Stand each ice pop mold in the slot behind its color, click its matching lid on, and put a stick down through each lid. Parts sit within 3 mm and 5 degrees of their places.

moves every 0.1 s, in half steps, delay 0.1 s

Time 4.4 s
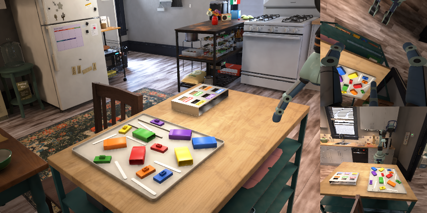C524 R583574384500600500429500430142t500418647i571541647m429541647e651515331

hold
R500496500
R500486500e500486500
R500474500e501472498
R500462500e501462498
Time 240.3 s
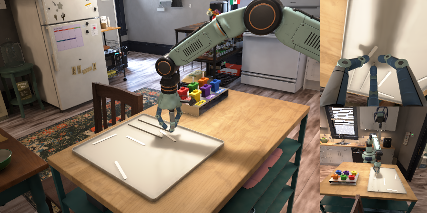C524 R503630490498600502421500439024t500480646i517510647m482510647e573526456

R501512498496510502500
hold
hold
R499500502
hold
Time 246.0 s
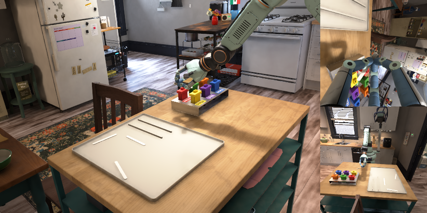C524 R516598536435556551494429571000t500490645i506505645m496505646e601501463

R515476546479524555500
R515474549479522555500
R514476550481518556500
R515476553480516558500
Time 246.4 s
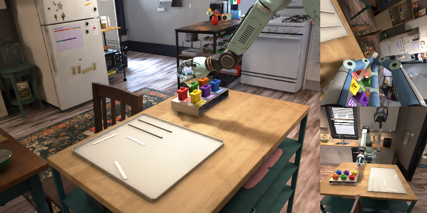C524 R519592546426536556534448578000t500490645i506505645m496505646e602504468

R517482559479512560500
R520490568481510561500
R520504565483506553500
R514524550488502537500
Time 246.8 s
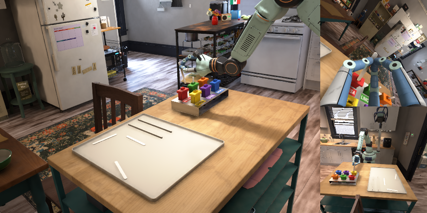C524 R522587559421511560558481579000t500490645i506505645m496505646e603513478

R510530531491502523500
R504522516496502511500
R500510507498500503500
R501504503499500502500
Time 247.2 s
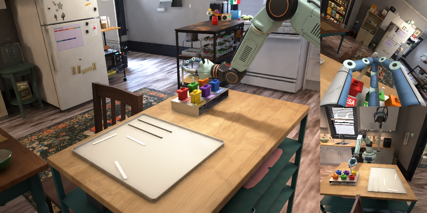C524 R524592567421500561561499579000t500490645i506505645m496505646e602522485

hold
hold
hold
hold
R498508499499500497500
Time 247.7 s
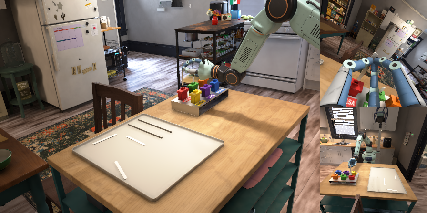C524 R524592567421500561561500579000t500490645i506505645m496505646e601523486

R497516498
R496516500
R497512501
R500510500
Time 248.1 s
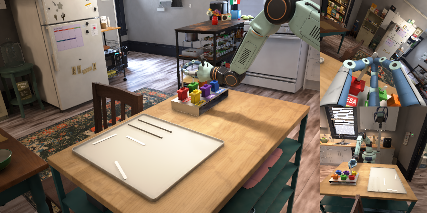C524 R524595567421501561561499579000t500490645i506505645m496505646e601524486

R500510500
R500510500
R500510500
R500510500
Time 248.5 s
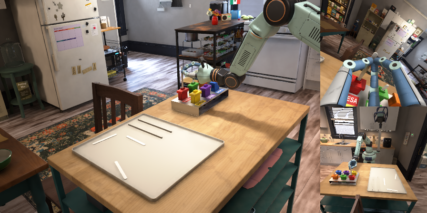C524 R524597567421501561561499579000t500490645i506505645m496505646e600526487

R500510500
hold
hold
hold
R500518500
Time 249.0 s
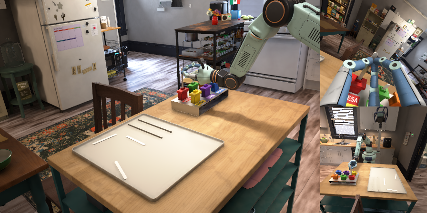C524 R524598567421500561561499579000t500490645i506505645m496505646e600527487

R500534500
R500542500
R502538501
R502524501
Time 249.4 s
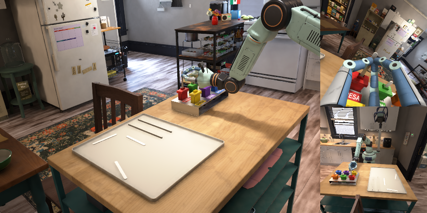C524 R524603567421500561561499579000t500490645i506505645m496505646e599531489

R500510500i468480468m530480467
Rt500518488i477485479m522485479
Rt500501497i497497494m502497494
Rt500489501i512506501m486506501
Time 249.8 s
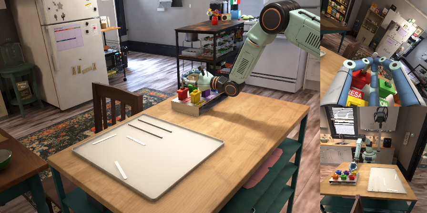C524 R524605567421500561561499579000t500490645i506505645m496505645e599533490

Rt500487502i514507502m484507502
Rt500487502
Rt500494501
Rt500499500
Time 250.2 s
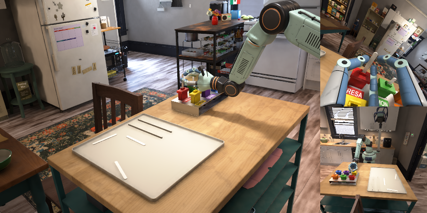C524 R524606567421501561561499579025t500478646i517510646m483510646e598533490

R502496501
R508478495
R513460489499500497500
R512460488499506478500
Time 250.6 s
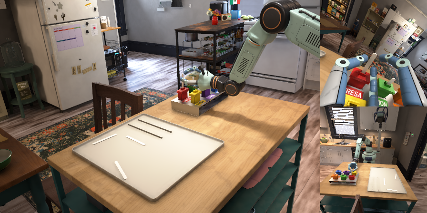C524 R524604567421501561561499579030t500476646i520511647m480511647e599531489

R505472491498512460500
R499480495495512449500
R498486496493510445500
R498488499492508447500
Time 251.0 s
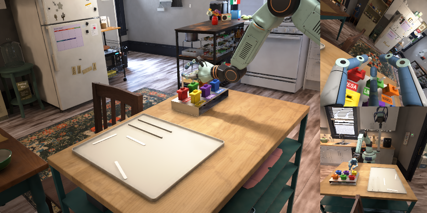C524 R526598565427520566564485575030t500477646i520511647m480511647e601517481

R498490499492504451500t500505500i496498500m505497500
R497490498488500453500
R497490498485496459500i496498500
R497492498487496471500t500503499i495497498m505497498
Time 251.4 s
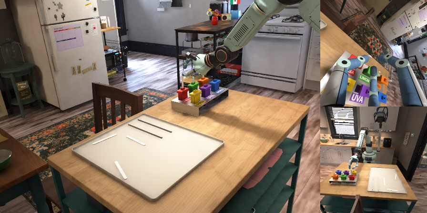C524 R526596565443549565557466575024t500480646i518510647m483510647e602508473

R501496503491498481500t500510496i487493494m513493493
R504498505492498486500t500503499i496498498m504498498
R499498502493496489500t500506497i492496496m508496496
R495498497493494491500t500495503i506504504m493504504
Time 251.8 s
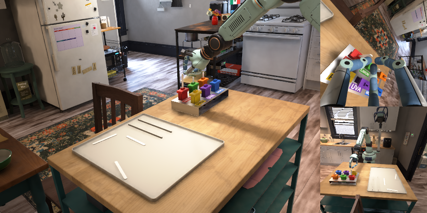C524 R526595565451563560549463579005t500487644i509505643m492505643e602507472

R497496501491494488500
R501494503487490483500
R498494503483486478500
R496492502480484479500
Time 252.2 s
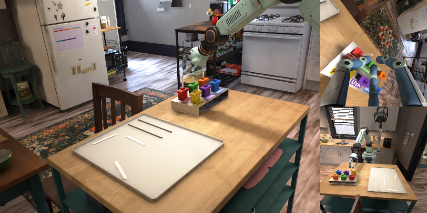C524 R526595565455572553541464584016t500483647i514508647m486508646e602508473

R496492502481484482500i501500500
R497494501484486488500
R497496501488488493500
R497496501493492496500
